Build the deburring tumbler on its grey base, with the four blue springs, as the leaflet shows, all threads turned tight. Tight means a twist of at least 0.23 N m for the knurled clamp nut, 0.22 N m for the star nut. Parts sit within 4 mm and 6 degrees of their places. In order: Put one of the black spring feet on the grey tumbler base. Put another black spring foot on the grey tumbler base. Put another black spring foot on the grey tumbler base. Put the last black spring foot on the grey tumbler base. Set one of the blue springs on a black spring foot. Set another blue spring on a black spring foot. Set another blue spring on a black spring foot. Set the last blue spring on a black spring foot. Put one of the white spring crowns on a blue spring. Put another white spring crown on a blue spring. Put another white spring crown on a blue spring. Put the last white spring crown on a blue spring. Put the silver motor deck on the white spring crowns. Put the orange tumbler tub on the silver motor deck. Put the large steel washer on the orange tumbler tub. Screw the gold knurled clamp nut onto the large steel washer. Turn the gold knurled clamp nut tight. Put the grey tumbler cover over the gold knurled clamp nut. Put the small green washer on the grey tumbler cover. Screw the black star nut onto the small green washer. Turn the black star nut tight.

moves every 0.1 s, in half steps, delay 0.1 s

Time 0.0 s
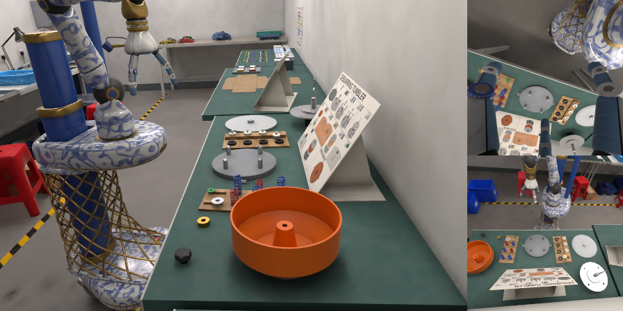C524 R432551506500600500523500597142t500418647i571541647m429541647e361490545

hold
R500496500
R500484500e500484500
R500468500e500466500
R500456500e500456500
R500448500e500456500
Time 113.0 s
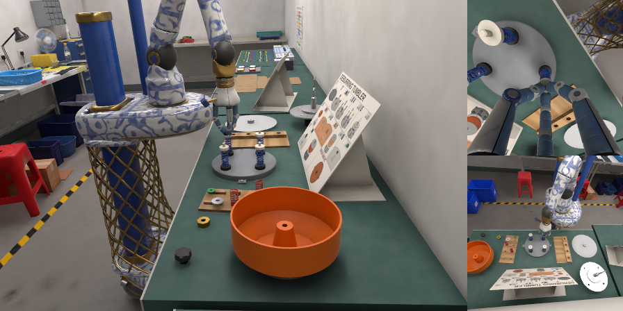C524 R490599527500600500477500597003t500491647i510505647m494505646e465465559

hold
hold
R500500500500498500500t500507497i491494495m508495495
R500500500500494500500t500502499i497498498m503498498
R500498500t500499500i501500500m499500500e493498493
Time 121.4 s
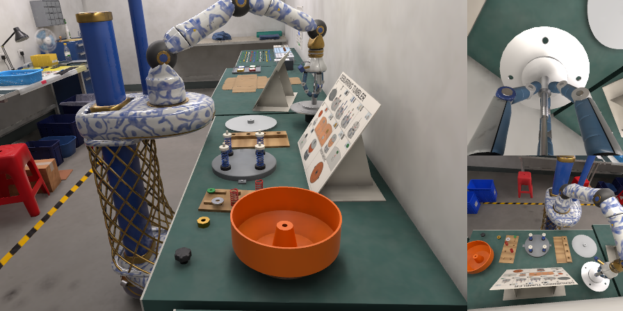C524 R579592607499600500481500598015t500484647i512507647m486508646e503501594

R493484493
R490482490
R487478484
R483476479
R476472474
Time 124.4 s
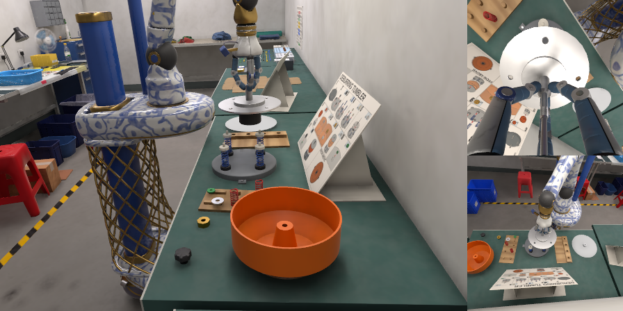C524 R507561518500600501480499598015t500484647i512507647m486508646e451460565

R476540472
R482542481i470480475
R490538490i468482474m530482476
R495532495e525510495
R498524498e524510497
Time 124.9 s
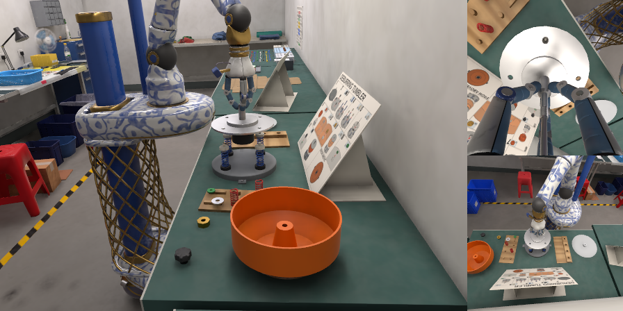C524 R502575512499600501480499598015t500484647i512508647m486508646e457462560

R498518502e515508495
R498512502e509506494
R498506500e505504495
R500498500e502502498
R498494500e500502498
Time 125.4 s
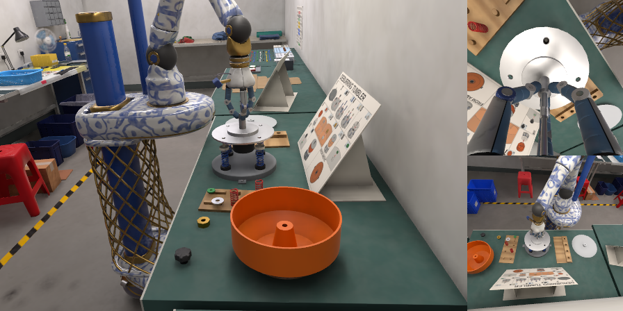C524 R502581512499600501480499598015t500484647i512508647m486508647e462464558

Re496500501
hold
hold
hold
R498492502500496500500
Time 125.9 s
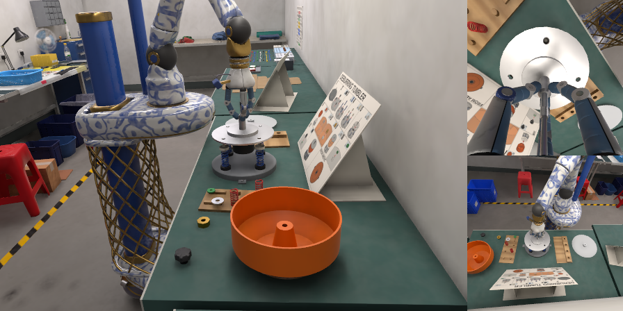C524 R502582512499600500480499598015t500484647i512508647m486508647e463464558

R496496503
R496500503500496500500
R496500503500496500500
R498500502i469480474m531483475
R498500500
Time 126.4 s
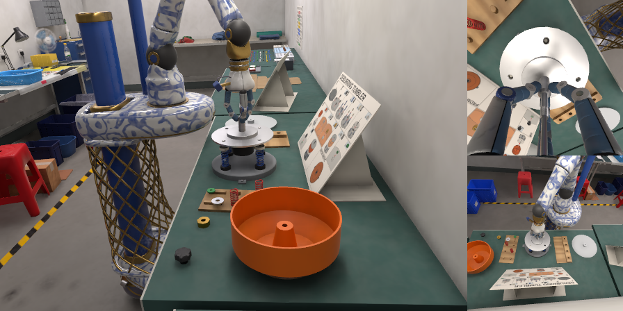C524 R501584512499600500477499597015t500484647i512508647m486508647e463465558

R500500500
R500500500
R498500500
R498500500
R500500500
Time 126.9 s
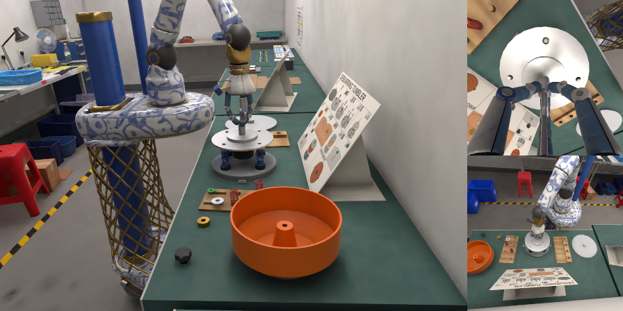C524 R501587512499600501477499597015t500484647i512508647m486508646e465466557

R500502500
R498502502
R500490500
R500490500
hold
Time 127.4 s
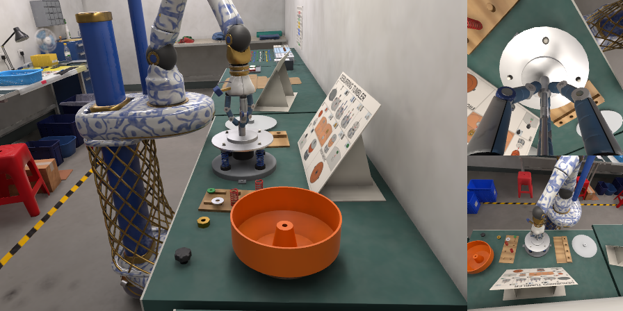C524 R501587512499600500477499597015t500484647i512508647m486508646e465466556

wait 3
R498502502t500519489i477486483m523487484
R498504502t500506497i493495496m507496496
Rt500499500i501500500m499500500
R498500500t500499500i501501500m499501500
R498498500t500499500i501501500m499501500
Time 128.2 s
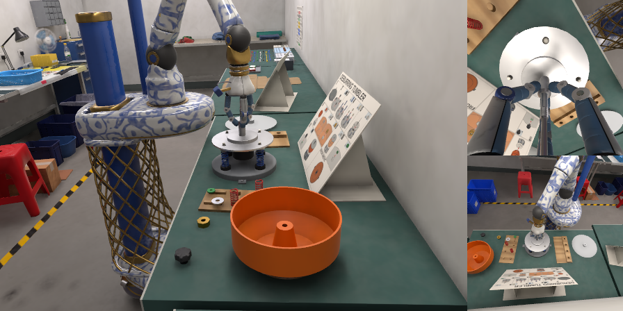C524 R501587512499600500477500597019t500482647i514508647m484509647e466466556

R500494500t500498500i501501500m499501500
R500478500t500494499i507504499m495503499
R500460500t500489499i511506499m491505499
R498440502t500486500i514508500m487507500
R500424500t500490500m491505500
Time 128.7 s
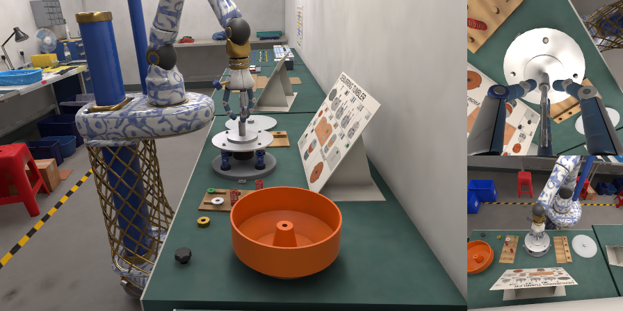C524 R501581512499600500477500597035t500473646i521513646m478513646e463464558

R500410500i506503500
R500406500500508500500t500499500m498501500
R500422500500536500500
R502444500502560500500
R502460500502556500500
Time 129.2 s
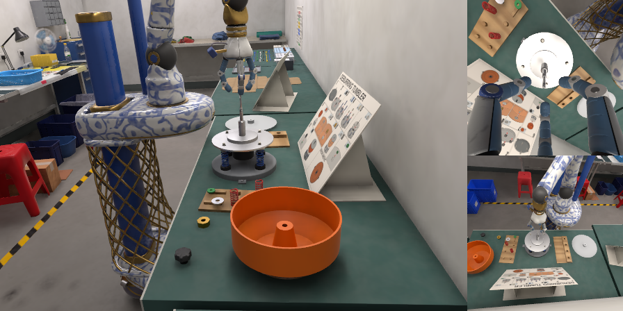C524 R501558512500600500494500600052t500466647i529517647m471517646e450459564

R502470502500540500500
R500484502500522502500
hold
hold
hold
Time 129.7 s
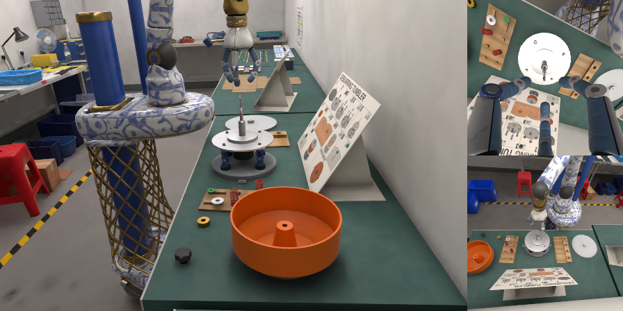C524 R501553512499600500520500598052t500466647i529517647m471517646e448459565

hold
R500500502
R501500504 B500498500
R501500506 B500497500
R502500508 B499496500
R502500512 B499495500
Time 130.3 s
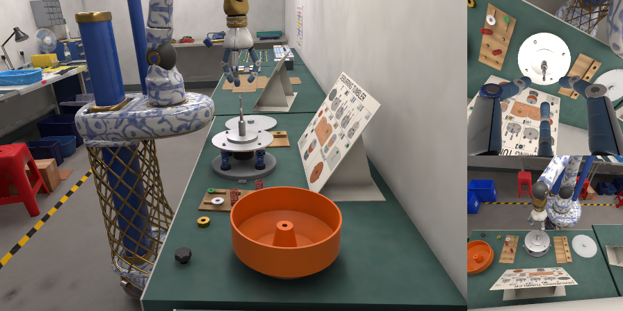C524 R501553512499600501520500598052t500466647i529517647m471517646e447459564

R503498514 B499493500
R503498514 B500492500
R503500516 B499491500
R504500518 B499491500
R502500520 B499490500
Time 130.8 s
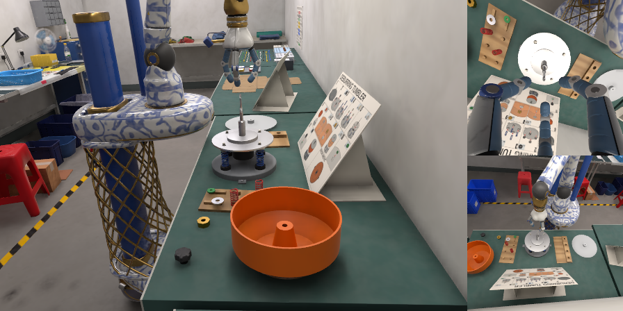C524 R501553513499600500520500598052t500466647i529517647m471517646e445458562

R503500524 B499489500
R505500524 B499488500
R505498524 B499487500
R506500527 B498486500
R506500527 B498485500
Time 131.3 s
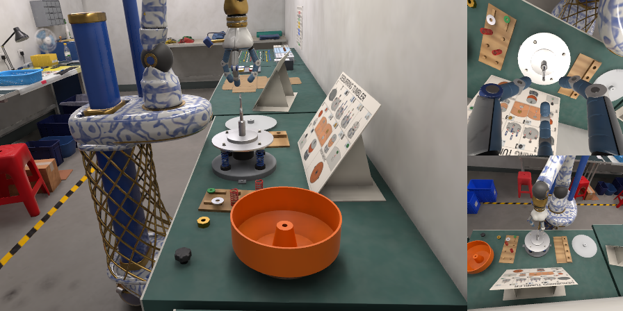C524 R501553513499600500520500598052t500466647i529517647m471517646e442458557

R504498530 B498485500
R504500530 B499485500
R504500532 B499484500
R506500531 B498483500
R506500531 B498483500
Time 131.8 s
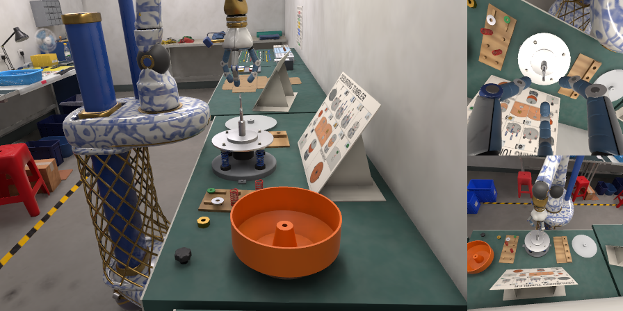C524 R501553513499600500520500598052t500466647i529517647m471517646e437457550

R504498532 B498484500
R507500533 B498484500
R507500533 B498483500
R504500532 B499483500
R504500532 B499483500
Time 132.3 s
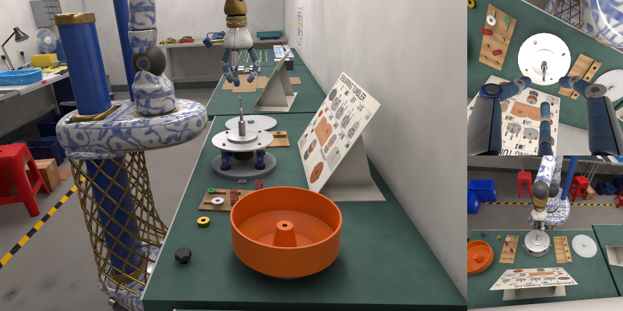C524 R501553513499600500520500598052t500466647i529517647m471517646e433457543

R507500533 B498484500
R506498531 B498484500
R504498530 B498484500
R506500529 B498485500
R506500527 B499486500
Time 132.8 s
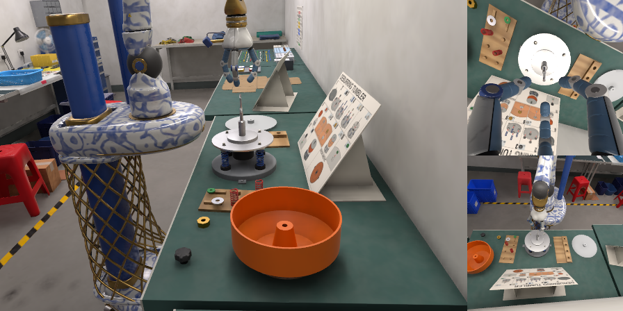C524 R501553512499600500520500598052t500466647i529517647m471517646e431457535

R504500528 B499486500
R505500525 B499486500
R503500524 B498487500
R503500524 B498488500
R504500522 B499490500
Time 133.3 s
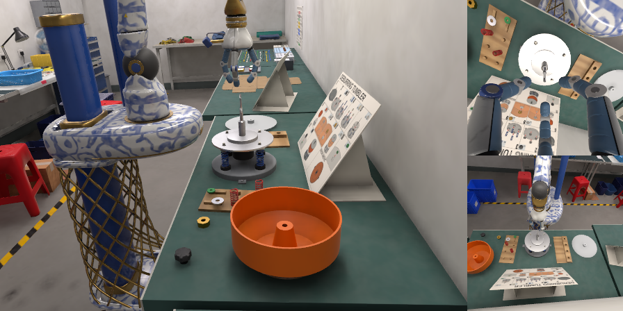C524 R501553512499600500520500598052t500466647i529517647m471517646e429457528

R504498518 B499491500
R504500518 B499491500
R501500514 B499492500
R502500512 B500493500
R504500511 B500494500
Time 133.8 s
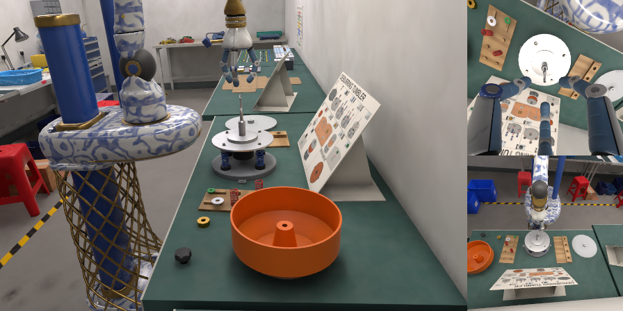C524 R501553512499600500520500598052t500466647i529517647m471517646e428457523

R502500508 B500496500
R499498506 B499497500
hold
hold
R502500500
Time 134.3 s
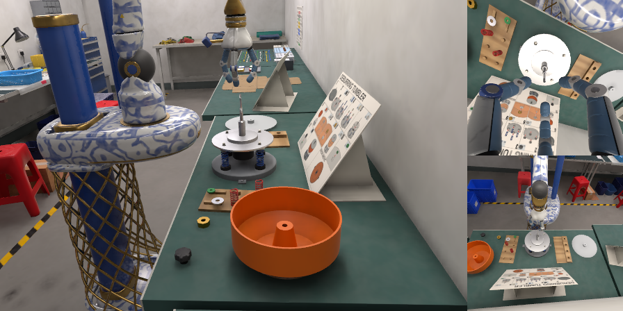C524 R501553512499600501520500598052t500466647i529517647m471517646e427457521

hold
hold
R502506481
R508512458
R511518436
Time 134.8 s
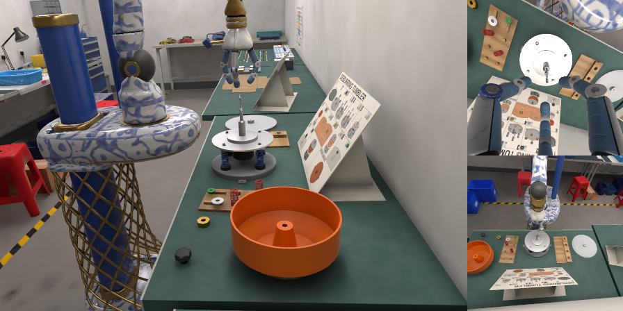C524 R502554510499600501520500598052t500466647i529517647m471517646e428457521

R515524423
R516528411
R517530403
R518532398
R518532396
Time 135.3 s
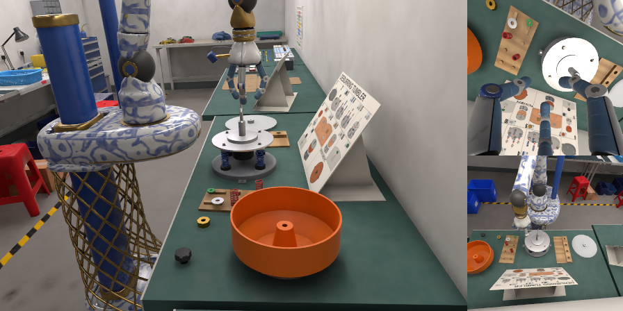C524 R506561486499600501520499598052t500466647i529517647m471517646e440459518

R518532398
R518532396
R520534396
R520534398
R520534398
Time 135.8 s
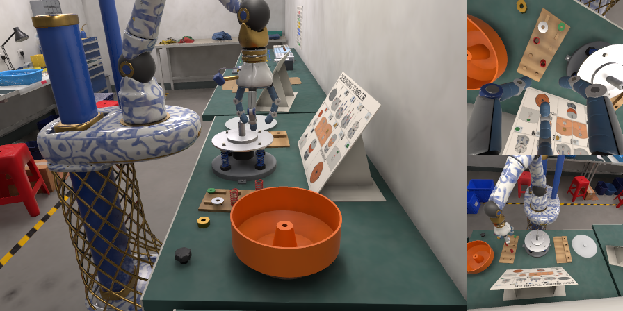C524 R511571458499600502520499598052t500466647i529517647m471517646e458466507

R520534398
R520534398
R520534398
R520534400
R518536398
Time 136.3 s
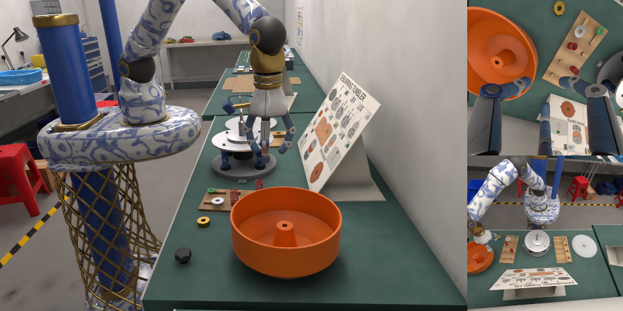C524 R515580430499600502520499598052t500466647i529517647m471517646e470480489

R518538398
R521538402
R518534419
R514528438
R512522457498500498500
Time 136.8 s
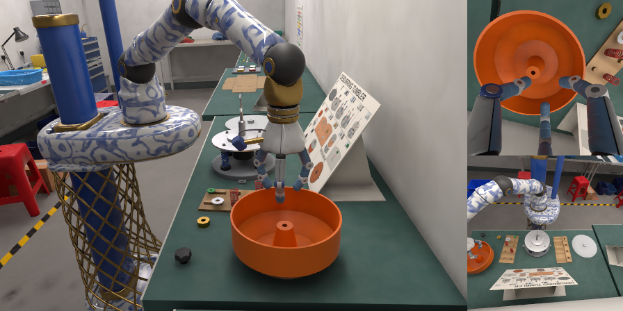C524 R520590405499600502520499598052t500466647i529517647m471517646e476502470

R507516474
R504510489
hold
hold
R500498500
